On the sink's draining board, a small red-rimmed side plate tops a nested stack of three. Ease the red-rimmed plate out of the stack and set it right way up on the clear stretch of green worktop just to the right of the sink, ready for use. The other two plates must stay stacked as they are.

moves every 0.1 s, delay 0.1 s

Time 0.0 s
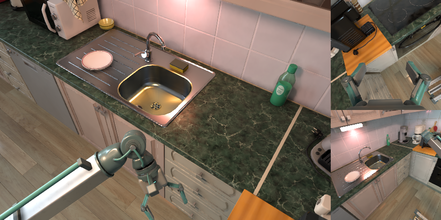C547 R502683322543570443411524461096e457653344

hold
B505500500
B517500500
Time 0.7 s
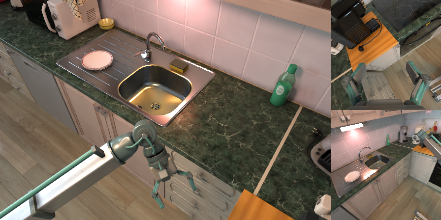C547 R511683334544570443411524461096e464653353

B550500500
B540500500
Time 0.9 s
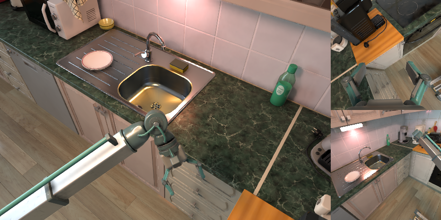C547 R519683344543570443411524461096e472653363

B526500500
B510500500
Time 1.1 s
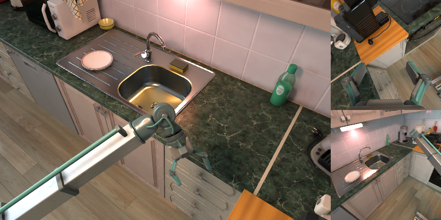C547 R524683350543570443411523461096e478653371

hold
hold
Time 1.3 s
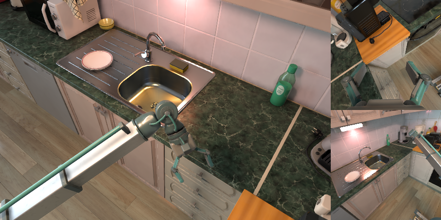C547 R525683352543570443411523461096e480653374

R496501506501499500500 B501500500
R490502514502497501500
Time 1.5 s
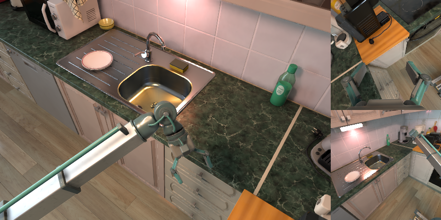C547 R524683351543570443411524461096e479653373

R480502527503495502500
R471502537505492502500
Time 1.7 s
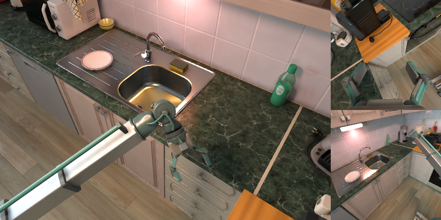C547 R523683354544571445412524460096e478653374

R465503547506490503500
R461504552507489503500
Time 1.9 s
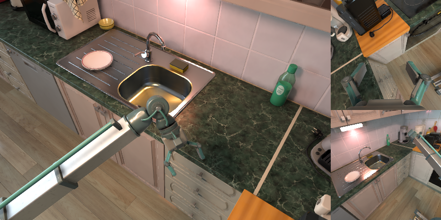C547 R518683361546573449413524456096e474652377

R458504554508489503500
R457504555508489503500
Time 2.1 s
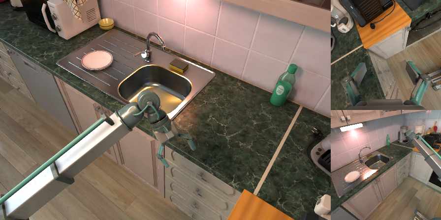C547 R511684370547576455416524452096e467652382

R457504555508488503500
R458504555508488504500
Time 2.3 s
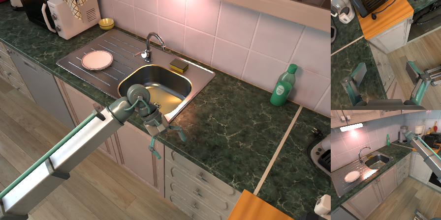C547 R504685379549578462419525447096e459651387

R458504555508488504500
R458504555508488504500
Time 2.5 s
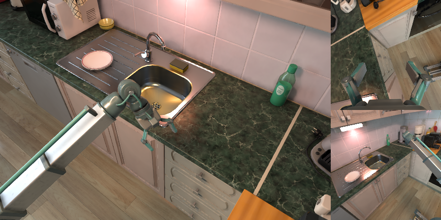C547 R497685389550581469422526443096e452650391

R457504555508489503500
R457504555508489503500
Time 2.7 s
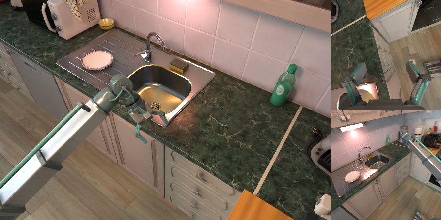C547 R489686398550583476426527439096e445650396

R457504555508488504500
R457504555508488504500
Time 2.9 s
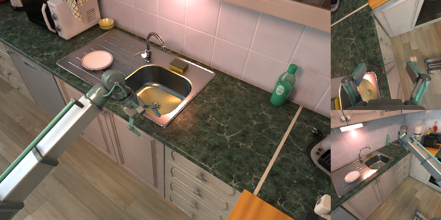C547 R482687408550585483429529435096e439650401

R457504555508488504500
R457504556508488504500
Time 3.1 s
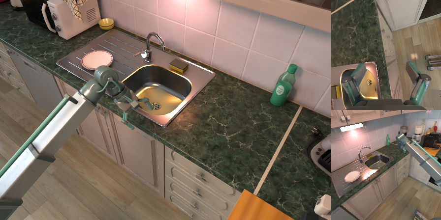C547 R475687417549587491434530432096e433649405

R457504556508488503500
R457504555508489503500
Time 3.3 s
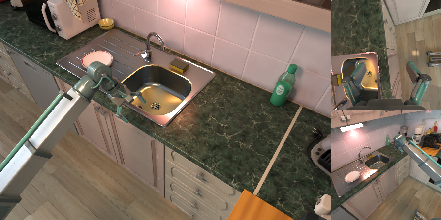C547 R468688427548588498438532428096e427649410

R457504555508489504500
R457504555508488504500
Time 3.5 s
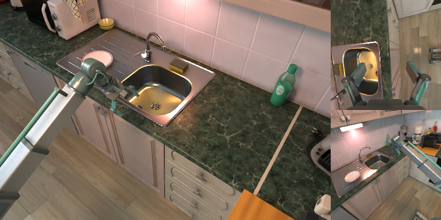C547 R460689436546589505442534426096e421650415

R457503555508488504500
R457503555508488503500
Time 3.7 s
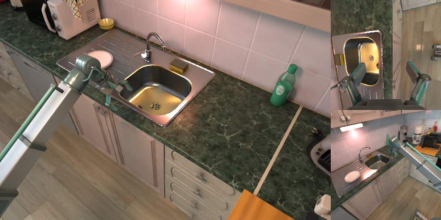C547 R453689446544589512446537424096e416650420

R457503555508488503500
R457504555508488504500
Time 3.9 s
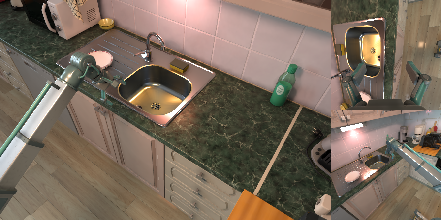C547 R446690455541589519451539422096e411650424

R457503555508488504500
R457503555508488504500
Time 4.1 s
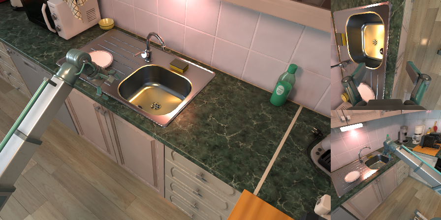C547 R438691464537589526456542421096e406651429

R456503555509488503500
R456504555508489503500
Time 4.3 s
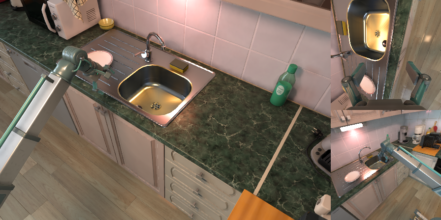C547 R431691474534588532461544420096e402651435

R456504555508489503500
R457504556508488504500
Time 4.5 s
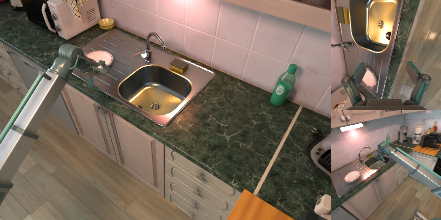C547 R423692483530587539465548419096e397652440

R457503555508488504500
R457503555508488504500
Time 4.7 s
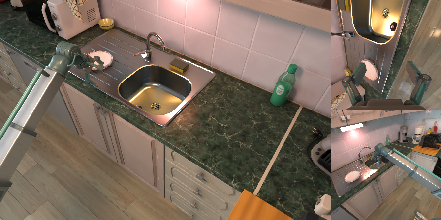C547 R416692493525586545470551419096e393654446

R457502554507490503500
R457503554506491502500
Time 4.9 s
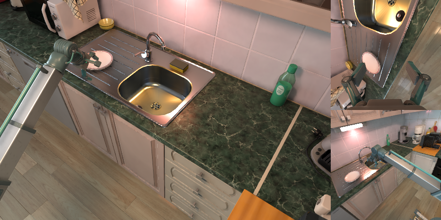C547 R409693502520584550474554420096e389654451

R457502553504494502500
R458501552503496501500
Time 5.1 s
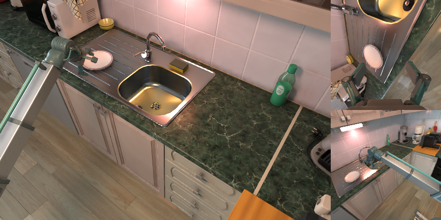C547 R402693512517583553477556420096e385656458

R462500548
R467500542
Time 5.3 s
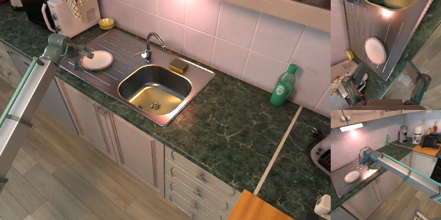C547 R394693520515582555479557421096e380656465

R474500533
R481500524
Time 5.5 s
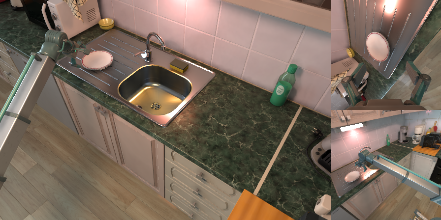C547 R389693528515582555479557421096e375656472

R488500515
R493500509
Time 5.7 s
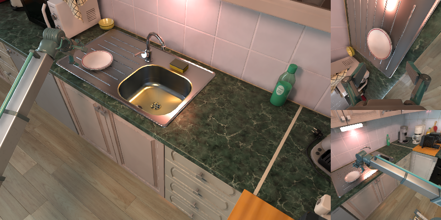C547 R386693532515582555479557421096e371656477

hold
hold
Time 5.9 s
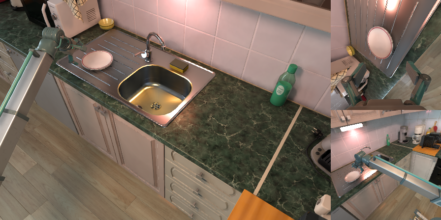C547 R385694533515582555479557421096e370656479

hold
hold
